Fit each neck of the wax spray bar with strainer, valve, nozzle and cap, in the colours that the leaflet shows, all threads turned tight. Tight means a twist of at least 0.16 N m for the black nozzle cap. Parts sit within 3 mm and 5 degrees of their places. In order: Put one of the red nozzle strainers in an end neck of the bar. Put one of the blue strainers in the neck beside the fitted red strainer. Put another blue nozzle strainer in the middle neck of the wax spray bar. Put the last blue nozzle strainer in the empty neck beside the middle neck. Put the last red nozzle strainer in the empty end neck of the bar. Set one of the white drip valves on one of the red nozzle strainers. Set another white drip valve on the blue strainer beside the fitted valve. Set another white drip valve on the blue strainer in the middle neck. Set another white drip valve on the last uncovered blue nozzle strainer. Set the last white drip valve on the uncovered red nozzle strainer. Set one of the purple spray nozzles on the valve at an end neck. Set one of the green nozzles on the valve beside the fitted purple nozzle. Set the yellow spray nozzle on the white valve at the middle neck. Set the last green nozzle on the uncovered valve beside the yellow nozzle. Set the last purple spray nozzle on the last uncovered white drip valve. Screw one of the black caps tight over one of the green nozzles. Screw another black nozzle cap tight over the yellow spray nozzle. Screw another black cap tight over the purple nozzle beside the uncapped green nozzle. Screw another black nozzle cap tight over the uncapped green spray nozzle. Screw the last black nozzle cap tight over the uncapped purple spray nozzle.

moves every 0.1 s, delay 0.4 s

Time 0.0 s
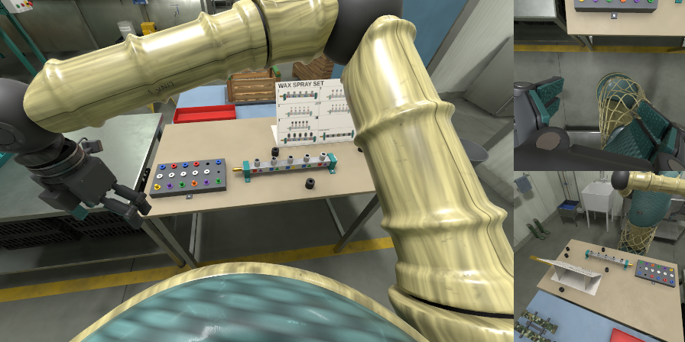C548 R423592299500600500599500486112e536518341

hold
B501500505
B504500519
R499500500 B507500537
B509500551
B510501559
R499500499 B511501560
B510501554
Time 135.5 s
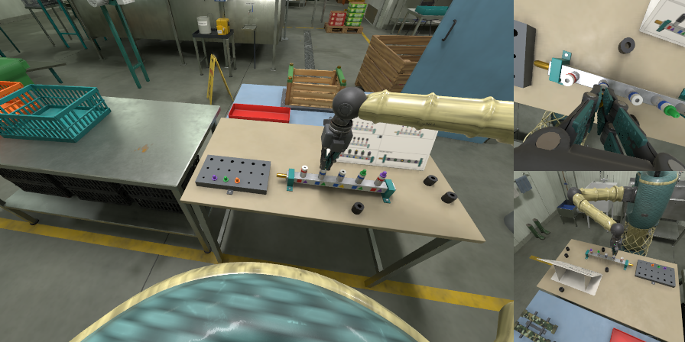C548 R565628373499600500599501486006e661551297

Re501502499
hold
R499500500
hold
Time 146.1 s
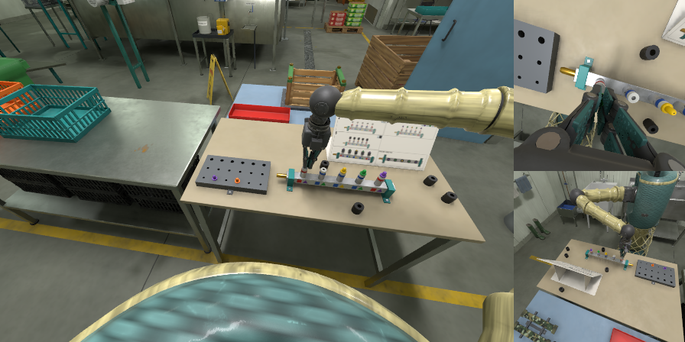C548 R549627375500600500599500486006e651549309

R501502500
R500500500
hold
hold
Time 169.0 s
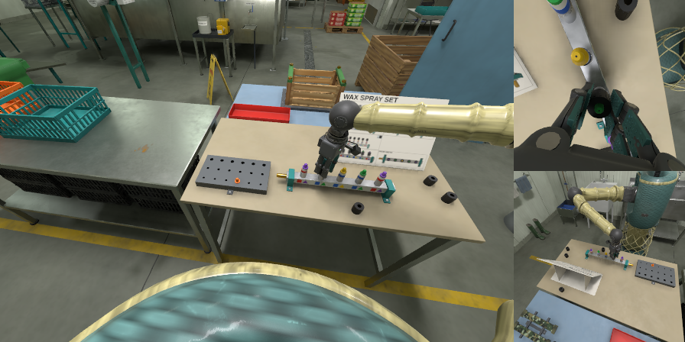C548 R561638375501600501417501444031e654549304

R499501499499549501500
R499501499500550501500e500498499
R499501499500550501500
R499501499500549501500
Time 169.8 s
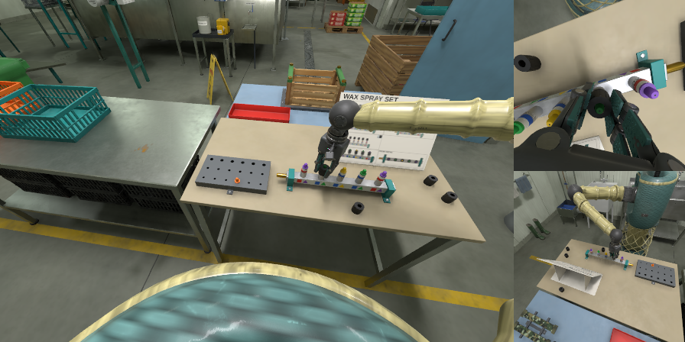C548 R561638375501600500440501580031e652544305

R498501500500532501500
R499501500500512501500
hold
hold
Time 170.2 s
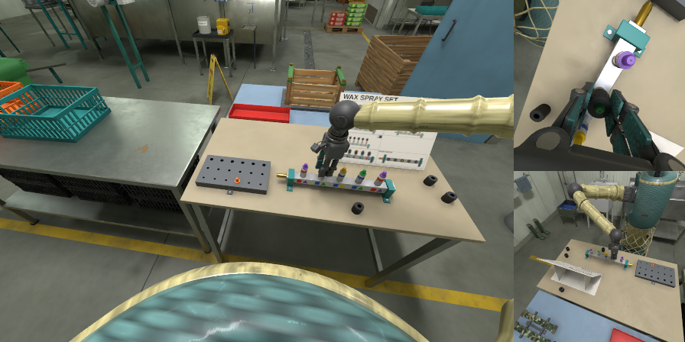C548 R561638375501600500511500599031e652542305

R499500500500500500500
hold
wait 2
R499500500500500500512
hold
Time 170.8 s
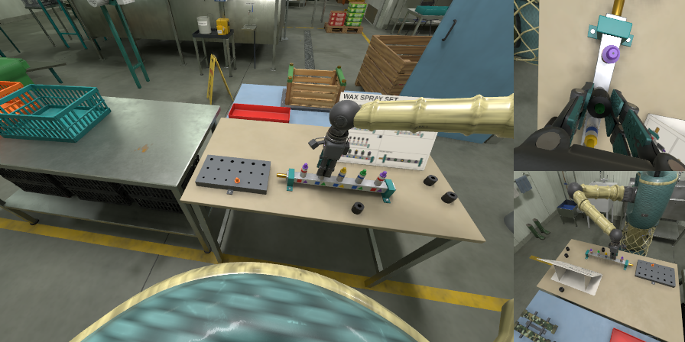C548 R561638375501600500522500598031e652542305

hold
hold
R500500500500495500500
R500500500500477501500
R499500500500460501500
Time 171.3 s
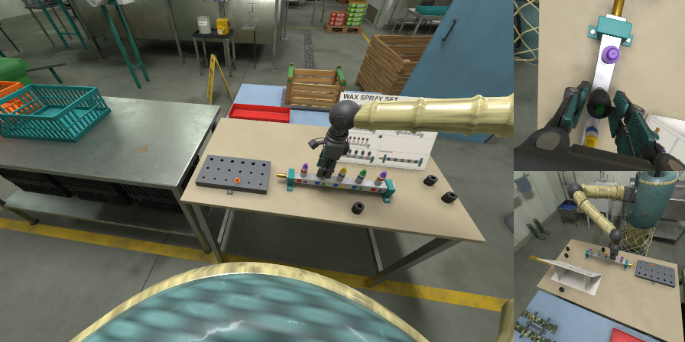C548 R561638375501600500522500597043e652542305

R499500500501452500500
R499500500501450500500e502507500
R499500499500450500500
R500500499500450500500
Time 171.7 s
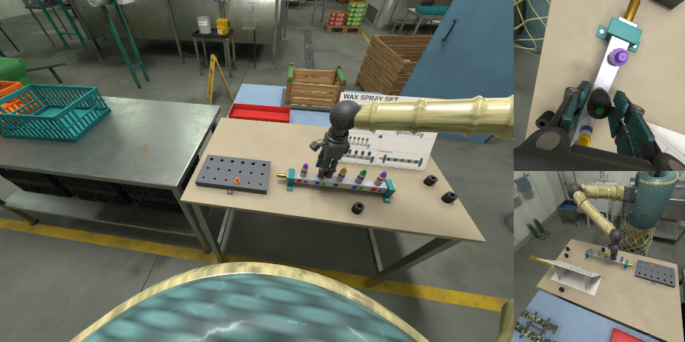C548 R561638375500600499489501599043e652543305

R500500500501449500500e503507499
R500500500501449500500
R500500500500450500500
R500500500500450500500
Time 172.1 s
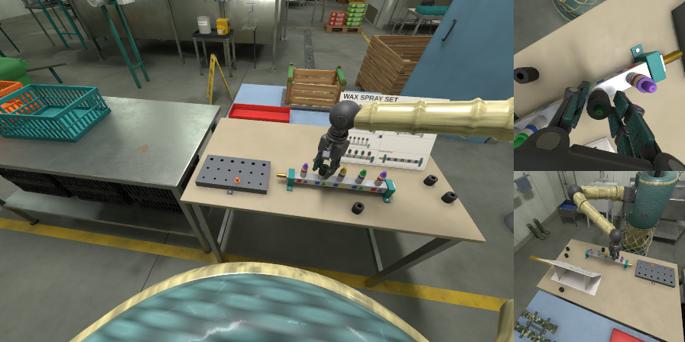C548 R561638375500600499423500564043e653545304

R499500500501449500500e503507499
R499499500501449500500
R500500499500450500500
R500500500500450500500
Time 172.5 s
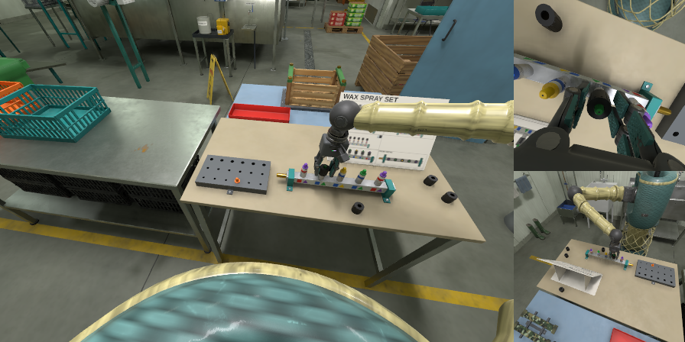C548 R561638375500600500400500491043e654547304

R499500500501450500500e502506499
R499499500501450500500
R500500500500449500500
R500500500500449500500
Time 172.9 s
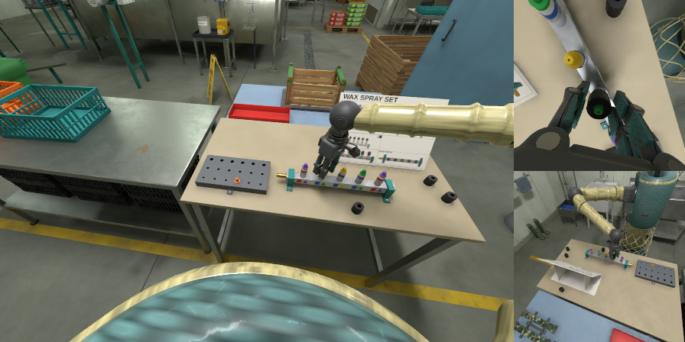C548 R561638375500600500435500424043e655549304

R499500500501450500500e501505500
R499499500501450500500
R500500500500450500500
R500500500500449499500e502507500
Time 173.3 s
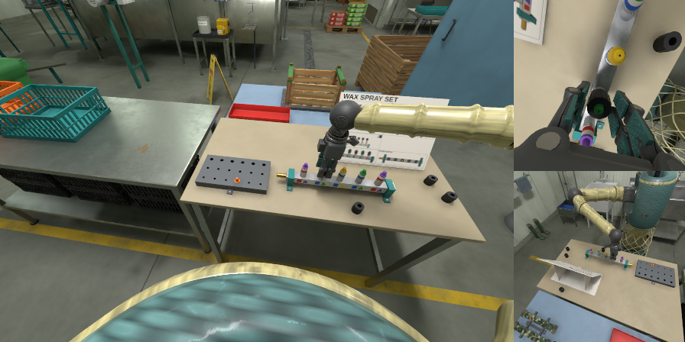C548 R561638375500600500507500400043e655551304

R499500500501449500500
R500500499501453500500
R500499499500471500500
hold
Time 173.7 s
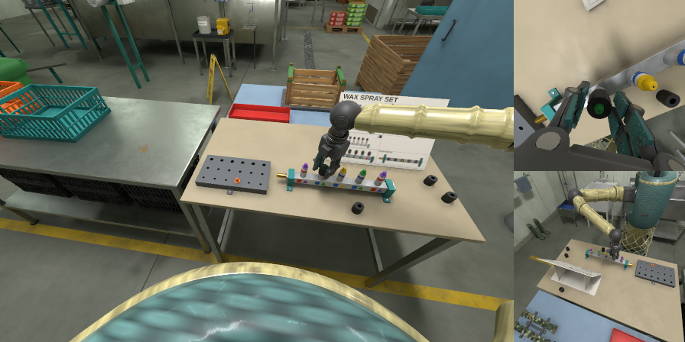C548 R561638375500600500575500434043e656553304

hold
R500500501500500500477
R500500500
hold
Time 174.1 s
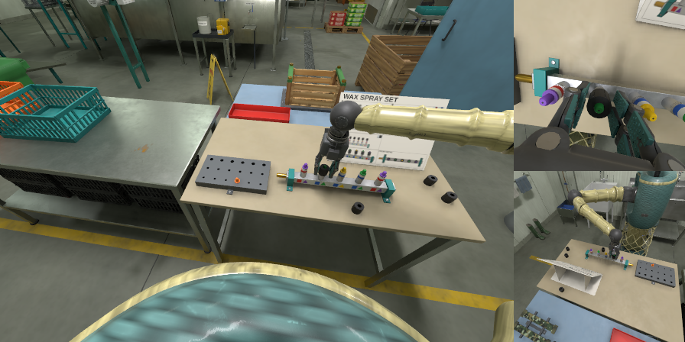C548 R561638375499600500596500474043e656554304

hold
R499500500500504500500
R499500500500522500500
R499500500500541500500
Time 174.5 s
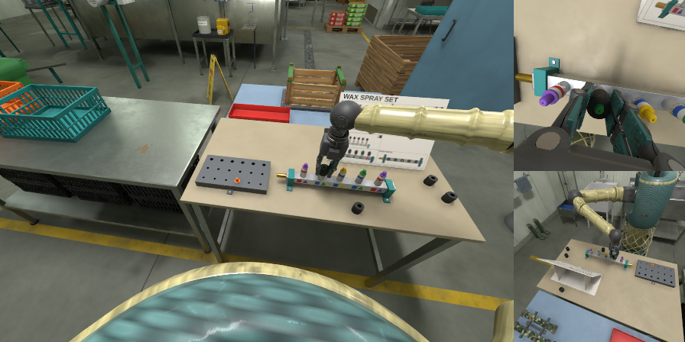C548 R561638375499600500596500474031e656554304

R499500500500549500500e499497500
R499500500499550500500
R499500500499551500500e499499501
R499500500499551500500
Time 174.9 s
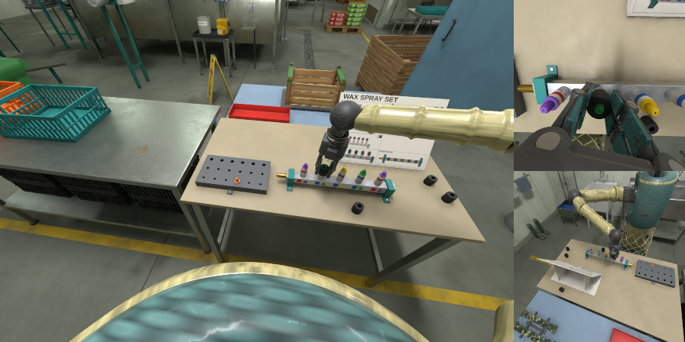C548 R561638375500600500583501444031e656553304

R499500500499551500500
R499500500499551500500e499497501
R499500499499550500500
R499500499499550500500
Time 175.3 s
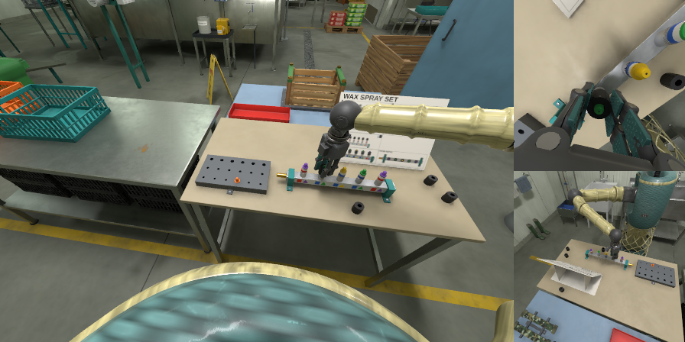C548 R561638375500600501520501402031e655552304

R499500499499551501500e498497501
R499500500499551501500
R499500499499551501500
R499500499499551501500e500500500
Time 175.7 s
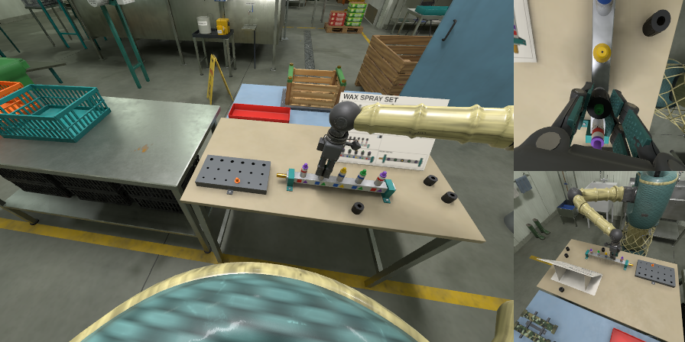C548 R561638375501600501445501416031e655550304

R499500499499551502500
R499500499499551502500
R499500499499550502500
R499500499499550502500e500498499
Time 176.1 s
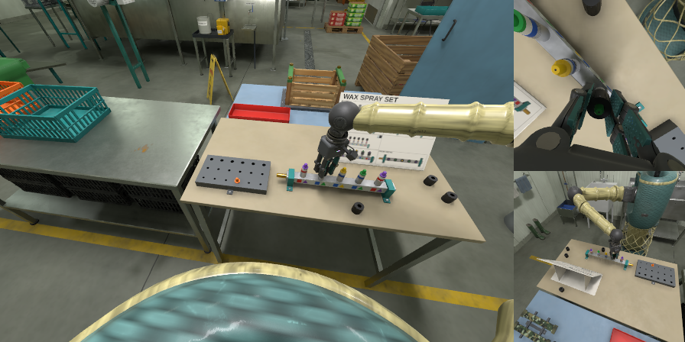C548 R561638375502600501402502479031e654548305

R499500499500551501500
R499500499500551501500
R499500499500551501500e501498498
R499500499500551501500
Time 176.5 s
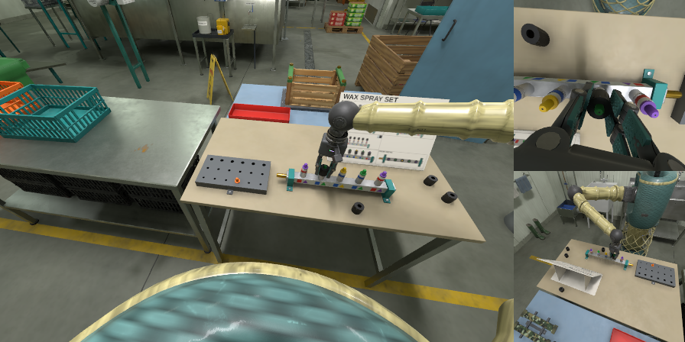C548 R561639375501600500416501554031e653546305

R499500499500551501500
R499500499500547501500e500498499
R499500500500529501500
hold
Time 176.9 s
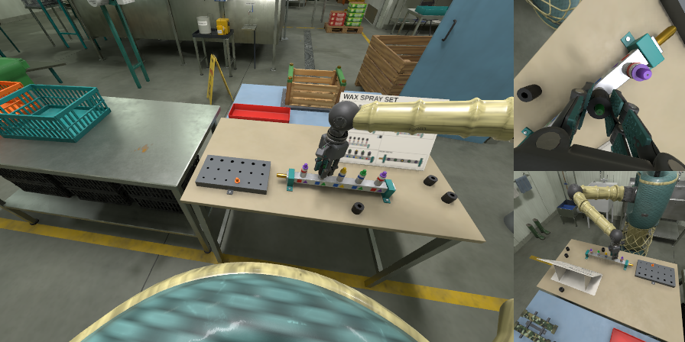C548 R561639375501600500478501598031e652543305

hold
hold
R499500499500500501512
hold
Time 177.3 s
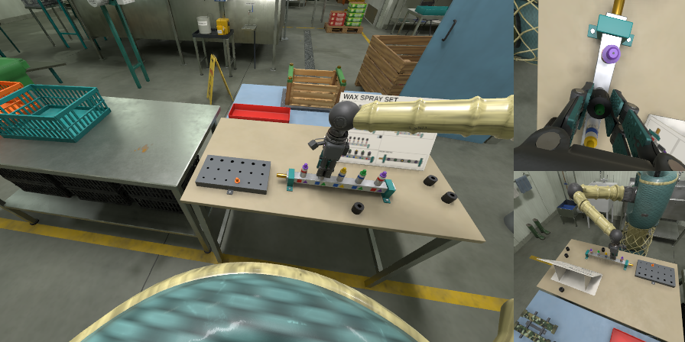C548 R561639375501600499523500597031e652543305

hold
R499499500
R499499500501489500500
R499500501501468500500
R500500500500454500500
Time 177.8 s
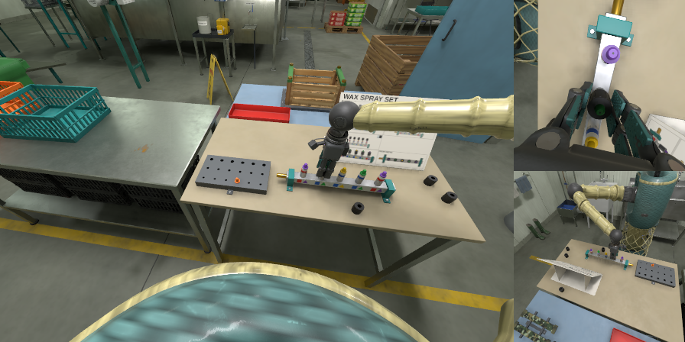C548 R561639375500600499523501597043e652543305

R500500500500450500500
R500500500500449500500e504509499
R500500499500449500500
R500500500501449500500
